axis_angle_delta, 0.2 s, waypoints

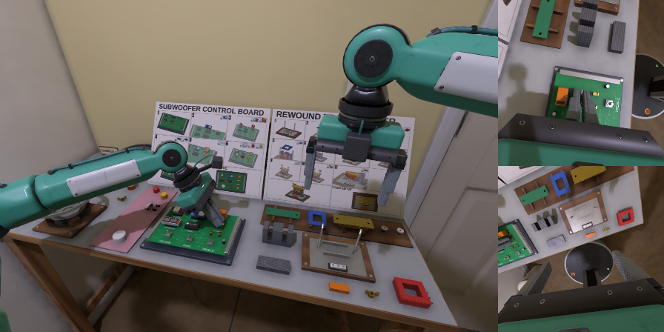R 501 8 246, 0 0 -100, 0 -100 0, 110. L 528 286 51, 9 -50 -86, -99 -17 0, 5. Base. Camera 138 36 479, 80 33 -50, 38 -92 0

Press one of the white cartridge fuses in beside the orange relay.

right position: 0.0 0.0 0.0; rotation: 0.65 -0.76 0.02 0.1
left position: 0.0 0.0 -0.9; gripper: 0.0
base: 0.0 0.0 0.0
